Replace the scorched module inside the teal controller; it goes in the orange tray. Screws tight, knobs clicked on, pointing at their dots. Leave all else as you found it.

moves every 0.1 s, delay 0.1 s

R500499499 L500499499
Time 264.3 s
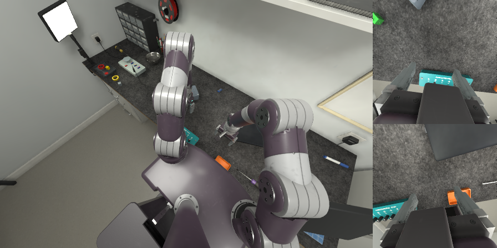C563 R558685319500600499574499433094e558564287 L501681374500600499574500433094e496560346 E543563

R500499499 E490500
E466501
E433502
E403504
E385504
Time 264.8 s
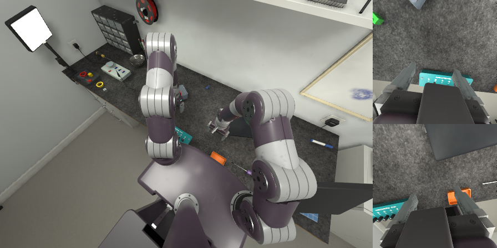C563 R536684329500600499588499453094e544564299 L468681371500600499588500452094e470560341 E529563

E383504
E400503
E431502
hold
hold
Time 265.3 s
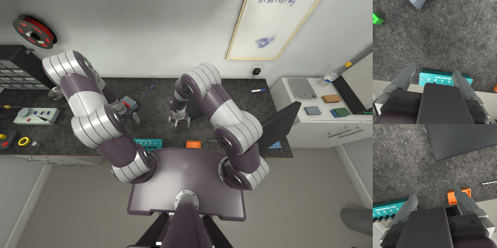C564 R488684335501600499600499500094e509564312 L408681339500600499600500499094e424560314 E501564

hold
hold
hold
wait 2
B498502500
B494509501
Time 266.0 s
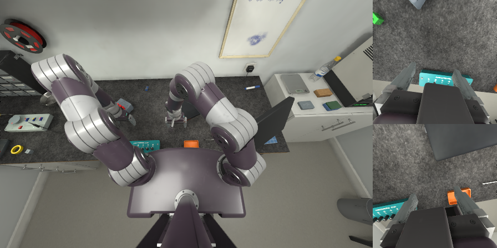C564 R486684334501600499600499501094e507564311 L406681337500600499600500500094e422560312 E500564

B489518501
B483526501
B477534502
B473541503
B469546503
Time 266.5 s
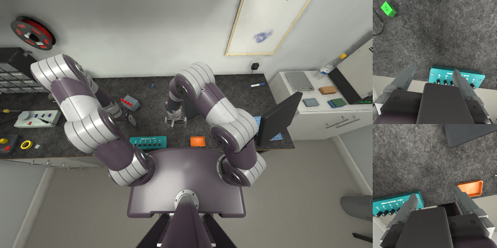C564 R486684334501600499600499501094e507564311 L406680337500600499600500500094e422560312 E500564

B466549503
B464553503
B464555503
B464555503
B465553504
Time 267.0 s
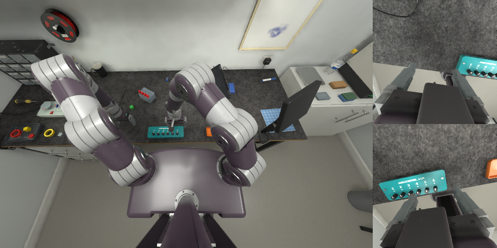C564 R486684335501600499600499501094e508564312 L407681338501600499600499500094e423560313 E500564

B466551504
B469546503
B473540502
B477534502
B482527502
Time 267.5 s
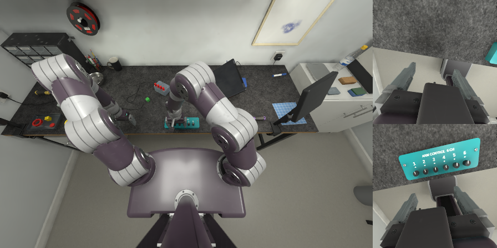C564 R487684335501600499600499501094e508564313 L407681338501600500600499500094e423560313 E500564

B487519501
B493510500
hold
hold
hold
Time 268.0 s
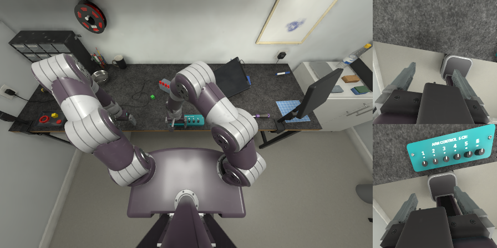C564 R487684335501600499600499501094e508564312 L407680338500600499600500500094e423560313 E500564

hold
hold
hold
hold
hold
